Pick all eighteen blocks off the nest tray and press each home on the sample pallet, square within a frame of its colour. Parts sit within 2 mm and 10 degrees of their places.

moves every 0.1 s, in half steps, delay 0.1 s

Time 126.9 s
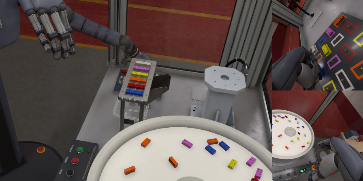C538 R460583395500600500567500426096t515488623i521606624m504606625r487607622l472604602e371568399 L525743592505597525401501515000t518459603i520449605m507457572r490460564l479461558e425666592

L497516503t501494498i501505497m500500497r500500497l501499497
L497518506t501497500i501503499m500500497r500500497
L497520506500500503500t501499501i500501500m500500497r500500497l500500498
L497522506t501501502i500500501m500500497r500500497l500500498
L497524506i499499501m500500497
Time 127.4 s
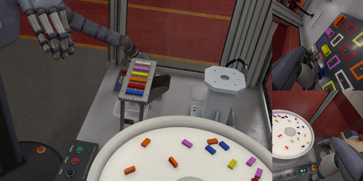C538 R460583395500600500567500426096t515488623i521606624m504606625r487607622l472604602e371568399 L525743592505597525401501516000t517459603i520448605m507456567r490460560l479460554e426666592

Lt501501502m500499498r499499499l500499499
Lt501500502i500500501l500499499
Lt501498501i500502500m500499499r500499499
Lt501496500i500504499r500499499l500499499
Li501504499m500500499r500499499
Lm500500499r500499499
Lr500499499
L495520509t501497501i500503500m500500501r500499500
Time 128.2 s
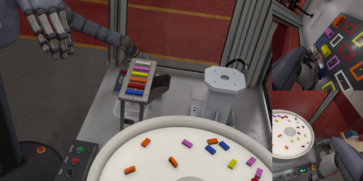C538 R460583394500600500567500426096t515488623i521606624m504606625r487607622l472604602e371568399 L525743591505597525401501516000t517459602i520448605m507455563r490458557l478458551e426666591

L496514507t501500502i499499501m500501505r500501504l500501501
L496508507t501504504i499495503m500500506l501502505
L496500507t501505504i499494503m500501505r500502507l501502507
L496496507t500506505
L496494504t500507504i499495502m499500505r500501505l500500504
